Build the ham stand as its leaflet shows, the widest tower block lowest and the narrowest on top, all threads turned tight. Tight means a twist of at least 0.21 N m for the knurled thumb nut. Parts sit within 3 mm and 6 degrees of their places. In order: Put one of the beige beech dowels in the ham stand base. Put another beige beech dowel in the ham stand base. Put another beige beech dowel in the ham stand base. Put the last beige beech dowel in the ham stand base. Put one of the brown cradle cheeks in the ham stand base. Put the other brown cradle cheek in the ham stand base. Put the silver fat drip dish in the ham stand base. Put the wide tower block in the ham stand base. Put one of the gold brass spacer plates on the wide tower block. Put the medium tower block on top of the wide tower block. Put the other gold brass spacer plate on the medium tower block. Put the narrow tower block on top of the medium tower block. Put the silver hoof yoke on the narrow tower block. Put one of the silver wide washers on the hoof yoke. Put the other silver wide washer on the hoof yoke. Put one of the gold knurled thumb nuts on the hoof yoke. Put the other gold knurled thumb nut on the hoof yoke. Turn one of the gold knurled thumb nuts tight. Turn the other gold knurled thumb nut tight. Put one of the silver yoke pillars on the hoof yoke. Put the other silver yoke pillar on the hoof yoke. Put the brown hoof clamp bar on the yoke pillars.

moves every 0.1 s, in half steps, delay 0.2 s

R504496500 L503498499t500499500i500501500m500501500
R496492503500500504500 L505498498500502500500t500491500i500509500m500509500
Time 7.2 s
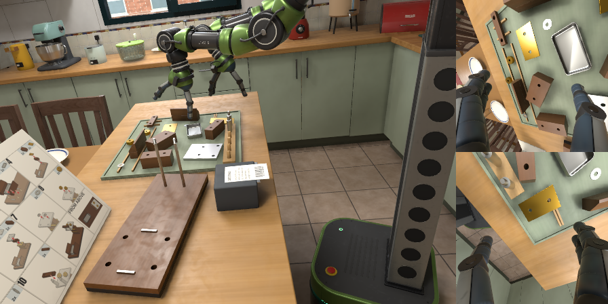C529 R488601563500600500410500543126t500425646i512574647m488574647e555519565 L438597530457588521579548462126t500575645i512426647m488426647e527534488

R484484505501500512500 L507498495498506499500t500488500i500512500m500512500
R476484515502500522500 L510500490498512499500t500489500i500511500m500511500
R480490530504500531500 L514502482497516496500t500489500i500511500m500511500
R506508548504502539500 L519504476496522495500t500489500i500511500m500511500
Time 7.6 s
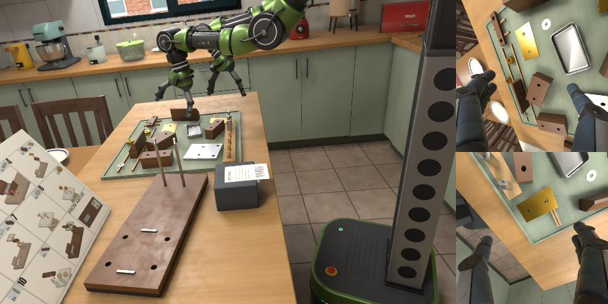C529 R486600563497600500410498543126t500425646i512574647m488574647e555519565 L438597530457588521579548461112t500566646i512436647m488436647e527534488

R542528565505502541500 L525504470494526494500t500489500i500511500m500511500
R582544571506504540500 L530504464492532494500t500489500i500511500m500511500
R612554571507504533500 L536504458490538493500t500489500i500511500m500511500
R627556563508504527500 L541504454489542492500t500489500i500511500m500511500
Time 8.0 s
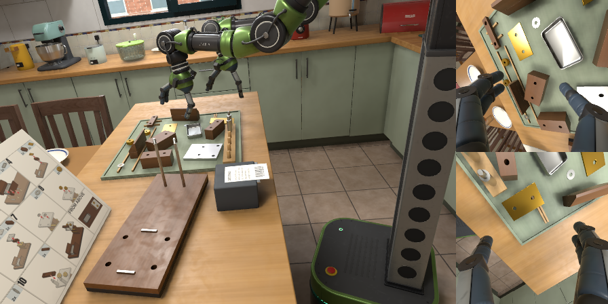C529 R486601571479598503412480544126t500425646i512574647m488574647e566532567 L441598526462589524575545451087t500553646i512448647m488448647e528536486

R637554553508504523500 L545506449489544492500t500489500i500511500m500511500
R640552543509504518500 L546506447486544492500t500489500i500512500m500512500
R645548534509504514500 L550508445486544492500t500488500i500512500m500512500
R649544527508504511500 L551508443484544492500t500488500i500512500m500512500
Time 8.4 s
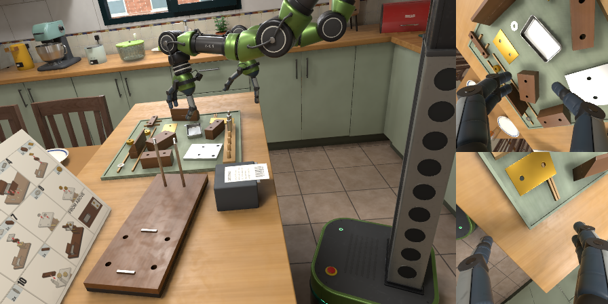C529 R504610580465593507417465544126t500425646i512574647m488574647e592550567 L447599519471592526564539434061t500540646i512461647m488461647e531539483

R652538522507504508500 L554508440484544492500t500487500i500513500m500513500
R653534515507504508500 L557506440484544492500t500497499i500502499m500502499
R653530511506504506500 L558506438483544493500t500491497i500507498m500507498
R654526505507502504500 L561506437483544493500t500495500i500505500m500505500
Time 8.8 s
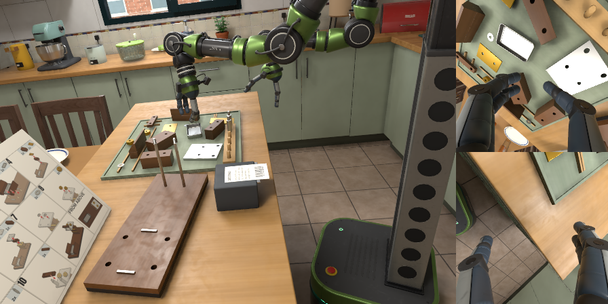C529 R526617584459591511420459544126t500425646i512574647m488574647e616557564 L454600511481595524548531418033t500525646i512475647m488475647e536544480

R655522498507502504500 L562506435481542492500t500493498i500506499m500506499
R654518491506502501500 L563504436481542492500t500487495i500511497m500511497
R654514487506504501500 L563504436480540494500t500500501i500502501m500502501
R654510482 L563504436482540495500t500496500i500503500m500503500
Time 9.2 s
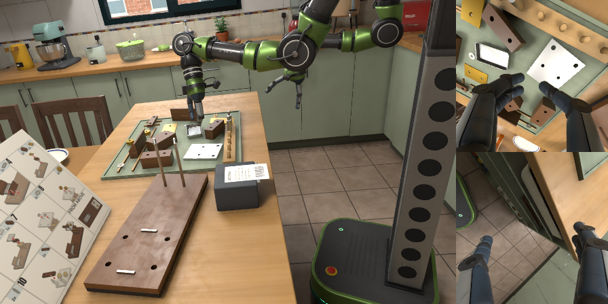C529 R549621585457589515422455544126t500425646i512574647m488574647e639559558 L463601501489597520528522407021t500519644i512481646m488481646e544548476

R654506478505502498500 L563504436482540495500t500506503i500497502m500497502
R653504472 L562504435482538495500
R652500470505502496500 L562504438482536495500i500498501m500498501
R650498464503502495500 L559506441484534496500t500502501
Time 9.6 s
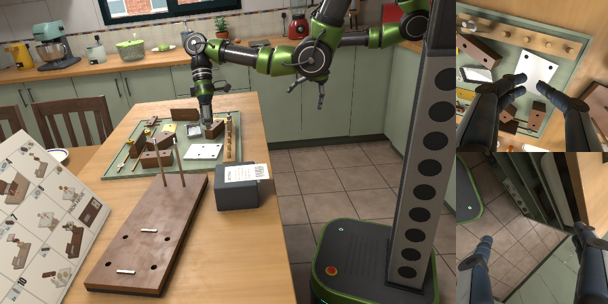C529 R573622582457589518423454544126t500425646i512574647m488574647e660554549 L472602491495599512508512401016t500516644i512483646m488483646e553553472

R649494459503502495500 L553508447486530497500
R646492455503500495500 L547512455488526498500
R640490454502500492500 L540514463489522499500
R621490456 L531516471492516498500
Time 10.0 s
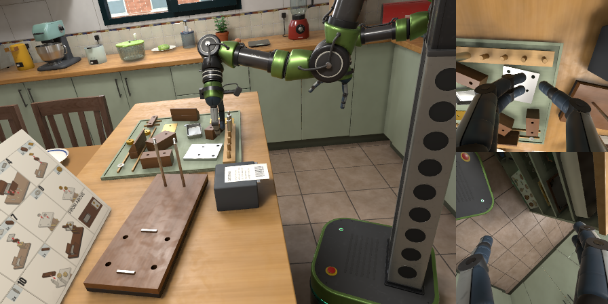C529 R595622576460589519422455544126t500425646i512574647m488574647e677544539 L481603482499600504491504401020t500520645i512482647m488482647e563556468

R597492463501500494500 L521518482
R566494474 L510514490
L505510496
hold
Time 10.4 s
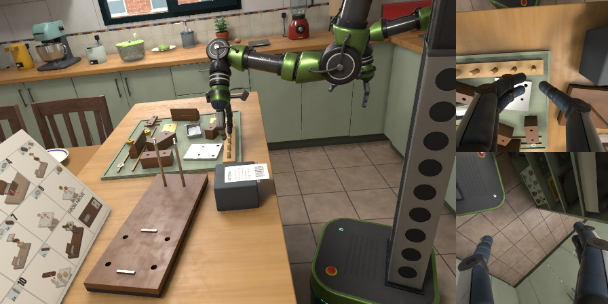C529 R613621570462591520421457543126t500425646i512574647m488574647e690532530 L485606477500600500483500402020t500520646i512482647m488482647e569558466

hold
L502500501500502500500
hold
hold
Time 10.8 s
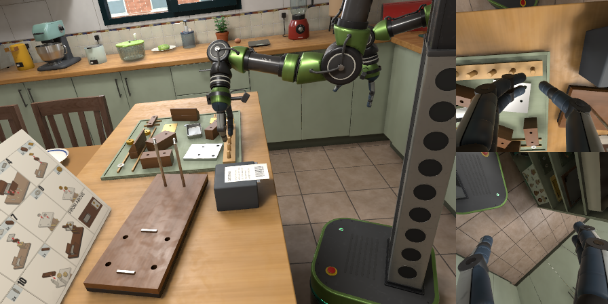C529 R616621568463591520420458543126t500425646i512574647m488574647e693529528 L486607477500600500482500402020t500520646i512482647m488482647e570558466

L501502498
L498518499
L495538497499500502500
L493558496
L493568496
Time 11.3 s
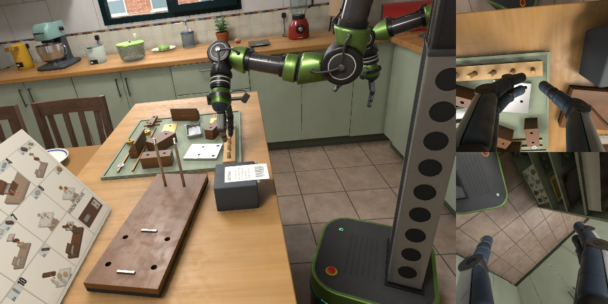C529 R616621568463591520420458543126t500425646i512574647m488574647e693529528 L486607477500600500481500402020t500520646i512482647m488482647e570558465

L497568496
L499560497
L501542498
hold
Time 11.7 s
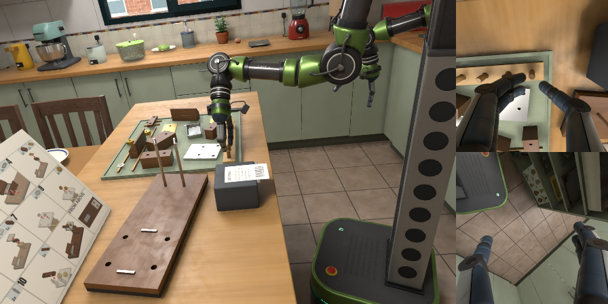C529 R616621568463591520420458543126t500425646i512574647m488574647e693529528 L484617477500600500481500402020t500520646i512482647m488482647e569558466

hold
hold
hold
hold
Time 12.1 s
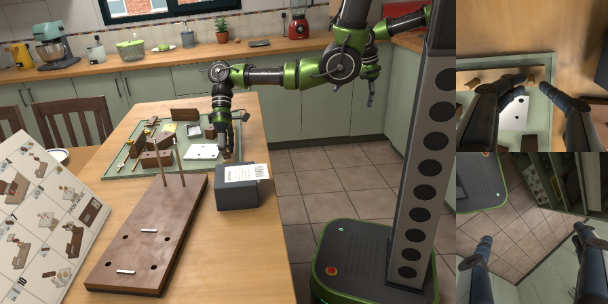C529 R616621568463591520420458543126t500425646i512574647m488574647e693529528 L484622476500600500481500402020t500520646i512482647m488482647e569558466

Lt500495500i500505500m500505500
hold
Lt500495500i500506500m500506500
Lt500499500i500501500m500501500
Lt500493497i500505498m500505498
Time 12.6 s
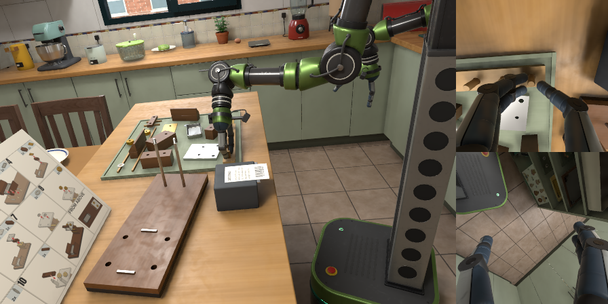C529 R616621568463591520420458543126t500425646i512574647m488574647e693529528 L484622476499600500481500402013t500516646i512486647m488486647e569558466

Lt500497500i500502500m500502500
Lt500494498i500505498m500505498
Lt500490496i500510496m500508497
Lt500486493i500514494m500511495
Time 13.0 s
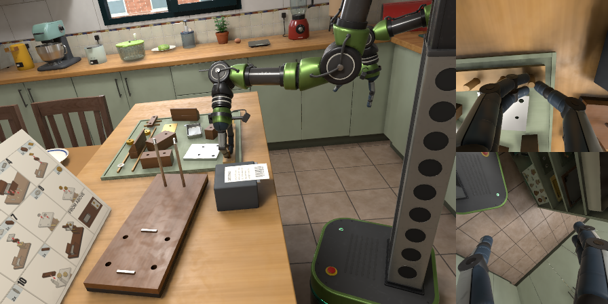C529 R616621568463591520420458543126t500425646i512574647m488574647e693529528 L484622476499600500481500402006t500512645i512488647m488489646e569558466

Lt500490495i500512495m500507497
Lt500492497i500512496
Lt500496499i500509497m500499501
Lt500500501i500506498m500496502
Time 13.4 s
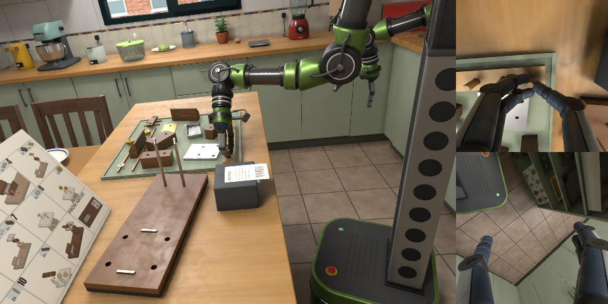C529 R616621568463591520420458543126t500425646i512574647m488574647e693529528 L484622476499600500481500402000t500509643i512488646m488498642e569558466

Lt500501501i500505499m500495503
Lt500501500m500495502
Li500504499
hold
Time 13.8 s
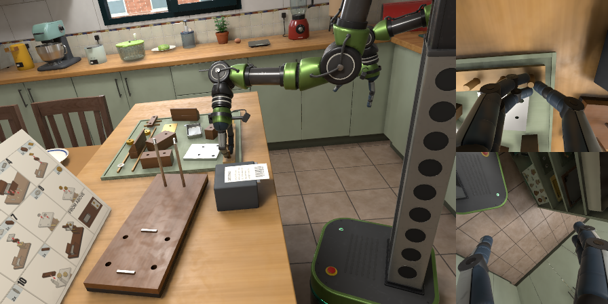C529 R616621568463591520420458543126t500425646i512574647m488574647e693529528 L484622476499600500481500402002t500511645i512488647m488494645e569558466

L500488500
L500470500
L502440492
L505408478
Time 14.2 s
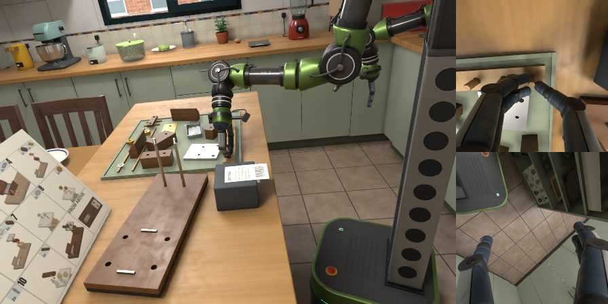C529 R616621568463591520420458543126t500425646i512574647m488574647e693529528 L484621476499600500481500402004t500512645i512489647m488492645e569558466

L509390448500498500500
L515386413500496500500t500497499i500504498
L521400380500494500500i500505498m500501500
L525418355t500496499
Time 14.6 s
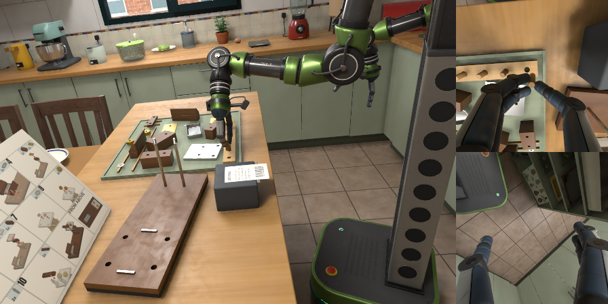C529 R616621568463591520420458543126t500425646i512574647m488574647e693529528 L485608472499600500482500402004t500512645i512489647m488492645e570558465

L528438341498494499500t500495498i500506497m500502499
L527452333498494499500t500495498m500502499
L529464330498494499500t500495498i500507497m500502499
L528474327498494499500
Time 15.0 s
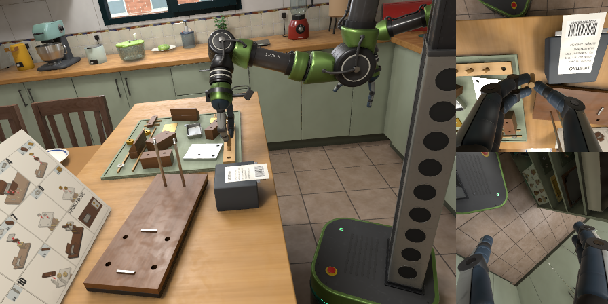C529 R616621568463591520420458543126t500425646i512574647m488574647e693529528 L488596451499600500484500401003t500511645i512489646m488493645e574558462

L529480325498494499500t500494498i500508497m500502499
L529486325497494501500
L528490324497494501500t500495498m500501500
L529494325497494501500
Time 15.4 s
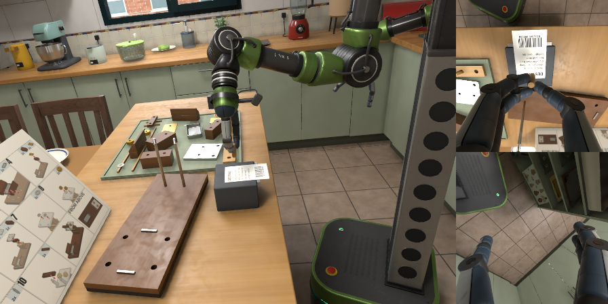C529 R616621568463591520420458543126t500425646i512574647m488574647e693529528 L492592425500600501488501401001t500510644i512489646m488495644e576559459

R502500501 L528498323498492499500
L528500323t500497499i500507497m500499500
L528502327497494501500
L527504338497494501500i500507498
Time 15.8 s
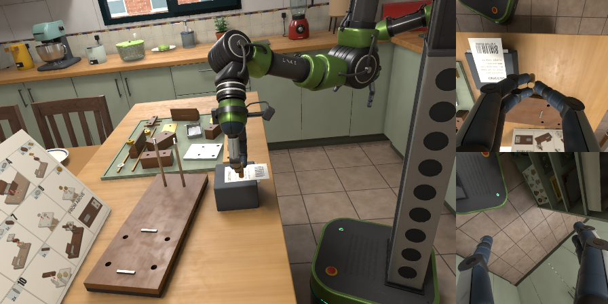C529 R616621568463591520420458543126t500425646i512574647m488574647e693529528 L495591398500600501491501400001t500510644i512489646m488495644e572558455

L522504360497494501500t500497499m500499501
L518502389
L513502425
L506500458i500506497
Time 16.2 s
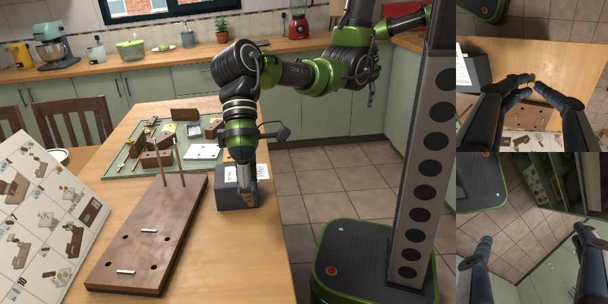C529 R616621568463591520420458543126t500425646i512574647m488574647e693529527 L499592374500600500494500400002t500511644i512489647m488494645e566556446

L505500482t500498500i500506498m500499500
Lt500499500i500505498
hold
Li500504498m500499500
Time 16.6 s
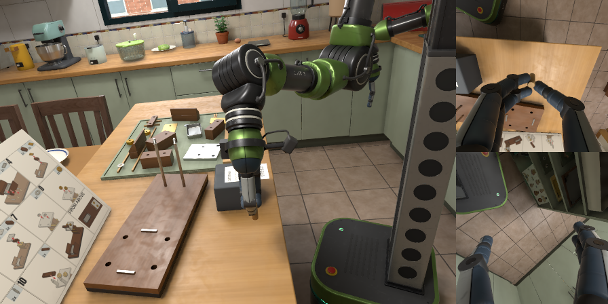C529 R616621568463591520420458543126t500425646i512574647m488574647e693529527 L500592367500600500495500400002t500511645i512489647m488494645e563555441

Lt500499500m500498501
hold
Li500504499
L501496503t500498499i500503499
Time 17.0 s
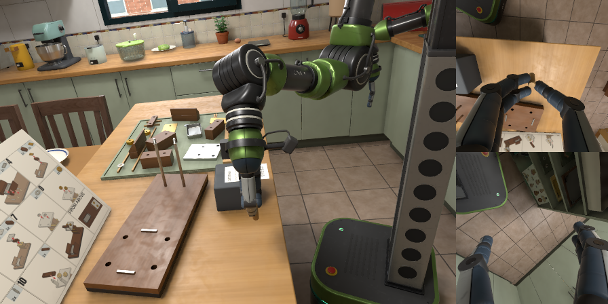C529 R616621568463591520420458543126t500425646i512574647m488574647e693529527 L500592367500600500495500400004t500512645i512489646m488492645e563555441

hold
Lt500499499
L501498503i500502499
Li500503499
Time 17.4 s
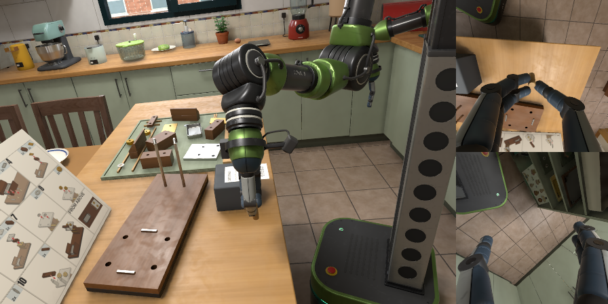C529 R616621568463591520420458543126t500425646i512574647m488574647e693529527 L500592367500600500495500400004t500512645i512489647m488492646e563555441

Lt500497499i500504499m500501500
Lt500495498i500505498m500502499
B500501499
B500505492
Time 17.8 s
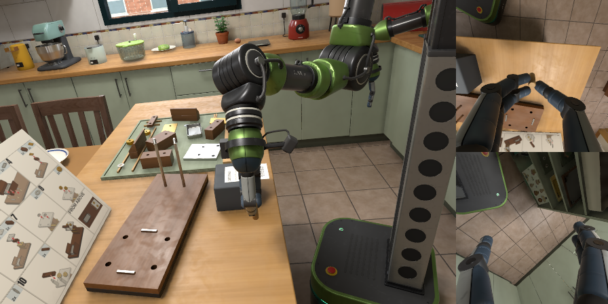C529 R616621568463591520420458543126t500425646i512574647m488574647e693529527 L500592367500600500495500400005t500512645i512489647m488492646e563555441

B500513477
Li500506498m500501500 B501523461
B502531446
Lt500496499 B503538436
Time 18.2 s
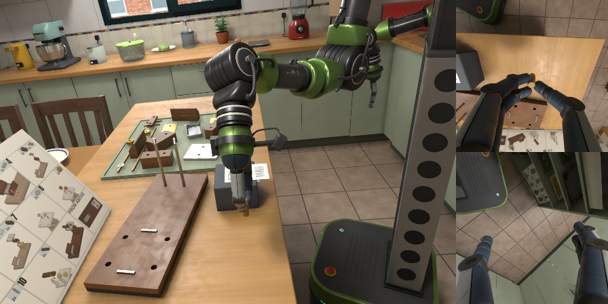C529 R618621566464591521422458547126t500425646i512574647m488574647e692529524 L493591370499600499491499400003t500511645i512489647m488493645e561555441

B503542429
Lt500497499 B504543427
B504541428
Lt500498499i500505498m500499500 B503537435
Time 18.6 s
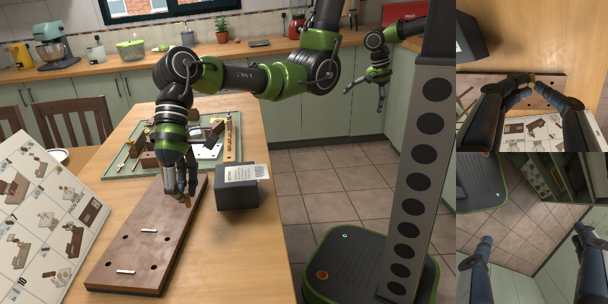C529 R621621552469591528432458560126t500425646i512574647m488574647e688529499 L462592383499600500472500404002t500511645i512489647m488494645e544555441

Lt500499500 B502531445
Li500504499m500498501 B502523459
B501514475
hold
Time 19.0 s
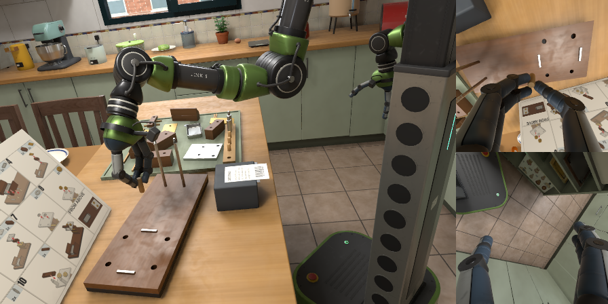C529 R622621540474591533444458571126t500425646i512574647m488574647e677529474 L436592401500600500456500410003t500512645i512489647m488493645e526555444

hold
Lt500499500
Li500503499m500499500
Li500502499
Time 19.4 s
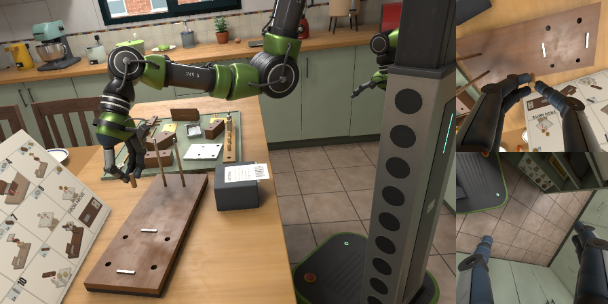C529 R622621538475591534446458573126t500425646i512574647m488574647e674529469 L433592405499600500453500412004t500512645i512489647m488492646e522555446

hold
Lt500499499m500499500
hold
hold
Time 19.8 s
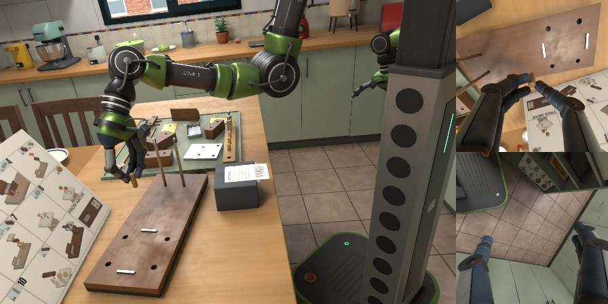C529 R623621539475591534446458573126t500425646i512574647m488574647e675529470 L433592404500600500453500412005t500512646i512489647m488491646e522555446

Lt500498499i500503499
Lt500495498i500505498m500502499
Lt500494498m500503499
Li500506498m500504499
